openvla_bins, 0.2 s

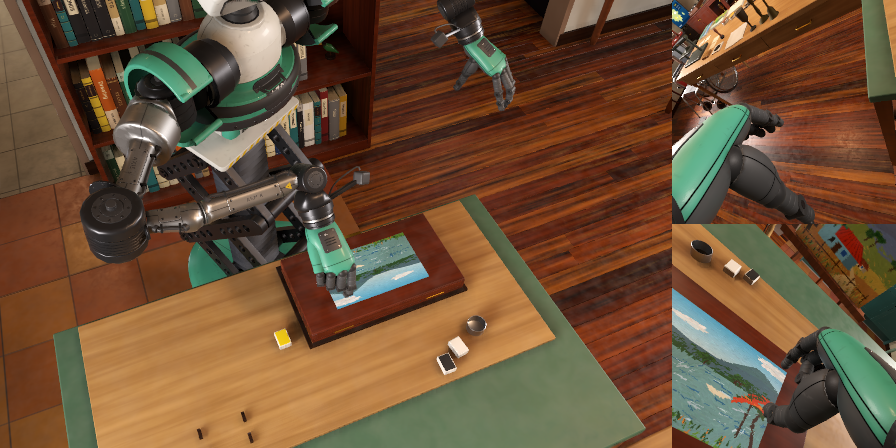R 6 109 1168, -1 62 78, 43 71 -56, 29, tips 15 16 124, 15 77 125, 7 43 74, -10 40 66, -21 39 59. L 336 -300 1408, 1 61 79, -82 -45 36, 96, tips 15 12 123, 21 -106 124, 4 -106 125, -13 -107 122, -28 -104 102. Base. Camera 1075, 0 -61 -79

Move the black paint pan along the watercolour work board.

128 128 128 128 128 128 78 128 128 128 128 128 128 128 128 128 128 128 128 128 128 128 128 128 128 128 128 128 255 128 128 128 128 128 128 128 128 128 128 128 128 128 128 128 128 128 128
